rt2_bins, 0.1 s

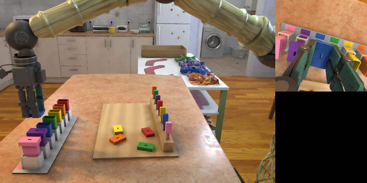R 903 -618 139, -1 0 -100, -67 -74 0, 30. Base. Camera 1112 126 454, -62 -71 -34, -76 66 1

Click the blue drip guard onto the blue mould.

0 129 127 127 128 128 128 255 128 128 128
